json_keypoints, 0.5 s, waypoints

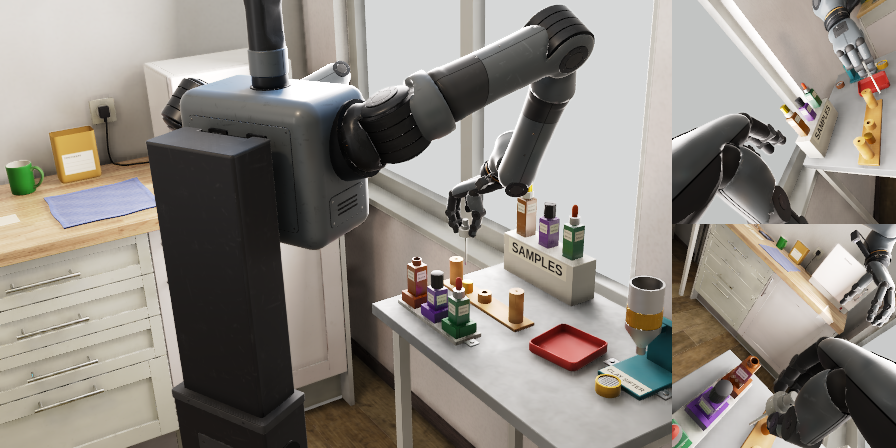R 499 -128 211, 1 4 -100, 27 96 4, 20, tips 16 28 123, 25 65 124, 6 64 125, -13 42 57. L 683 171 285, 8 -26 -96, -27 92 -27, 96, tips 17 13 122, 29 -106 123, 6 -107 125, -18 -107 121. Camera -949 -857 898, 74 55 -38, 58 -82 -6
{"right": {"points": [498.0, -132.7, 330.7, 493.8, -146.9, 210.0, 504.6, -108.3, 211.7], "thumb": [16.5, 28.0, 123.2], "index": [25.2, 65.0, 124.3], "middle": [5.6, 64.2, 124.5], "ring": [-13.5, 41.8, 56.9]}, "left": {"points": [673.6, 202.4, 400.8, 667.3, 224.9, 269.5, 698.8, 117.8, 301.0], "thumb": [16.9, 12.7, 121.9], "index": [29.1, -106.0, 123.5], "middle": [5.6, -106.9, 124.6], "ring": [-18.0, -107.0, 121.0]}}

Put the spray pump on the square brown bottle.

{"right": {"points": [498.1, -72.4, 340.8, 502.8, -79.8, 220.4, 486.9, -58.9, 221.3], "thumb": [19.4, 51.3, 115.8], "index": [24.2, 53.8, 121.0], "middle": [5.6, 51.7, 119.4], "ring": [-13.2, 40.6, 57.8]}, "left": {"points": [673.6, 201.8, 401.1, 667.3, 224.3, 269.9, 698.7, 117.1, 301.3]}}
